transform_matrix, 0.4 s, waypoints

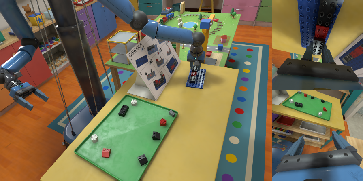R 417 -38 139, 33 78 -53, 92 -15 35, 94. L 62 783 44, -25 8 -96, -31 -95 0, 31. Base. Camera 1035 551 709, -76 -12 -64, -6 99 -12
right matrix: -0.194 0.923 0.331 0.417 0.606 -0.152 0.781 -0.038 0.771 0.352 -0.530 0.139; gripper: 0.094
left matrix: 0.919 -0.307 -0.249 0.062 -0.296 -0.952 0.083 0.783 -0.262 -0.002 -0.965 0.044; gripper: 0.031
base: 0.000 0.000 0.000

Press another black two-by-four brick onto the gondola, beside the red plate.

right matrix: -0.194 0.924 0.330 0.418 0.606 -0.152 0.781 -0.038 0.771 0.352 -0.531 0.138
left matrix: 0.918 -0.307 -0.249 0.062 -0.296 -0.952 0.082 0.782 -0.262 -0.002 -0.965 0.042; gripper: 0.044
base: 0.000 0.001 0.000
